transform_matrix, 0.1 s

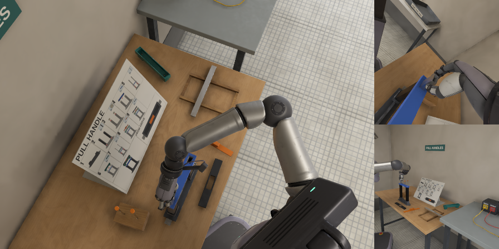R 344 106 255, -10 3 -99, -48 88 8, 23, tips 17 24 103, 18 55 105, 5 65 106, -8 34 55. Base. Camera 166 187 1349, 29 -23 -93, -60 -80 1
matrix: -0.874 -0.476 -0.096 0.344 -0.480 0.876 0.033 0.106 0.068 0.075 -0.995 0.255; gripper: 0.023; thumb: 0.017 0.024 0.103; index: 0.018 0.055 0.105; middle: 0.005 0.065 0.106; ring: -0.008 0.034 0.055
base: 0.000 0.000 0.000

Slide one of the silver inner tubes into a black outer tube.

matrix: -0.874 -0.476 -0.096 0.344 -0.480 0.876 0.031 0.105 0.069 0.073 -0.995 0.253; gripper: 0.035; thumb: 0.018 0.013 0.103; index: 0.018 0.065 0.105; middle: 0.003 0.066 0.105; ring: -0.008 0.034 0.056
